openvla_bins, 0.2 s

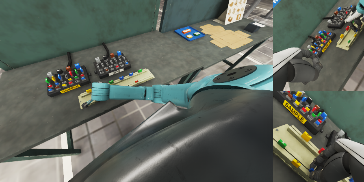R -211 22 570, -4 49 87, -47 -78 42, 2, tips 15 36 125, 24 54 126, 7 53 127. L -428 162 240, 0 54 84, 21 82 -53, 0, tips 33 -78 95, 29 -110 121, 6 -40 64. Base. Camera 528, 0 -54 -84

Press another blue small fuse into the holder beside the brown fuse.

128 128 128 128 128 128 1 129 134 125 127 127 127 127 127 126 128 128 128 128 128 128 0 128 128 128 128 128 128 128 128 128 128 128 128
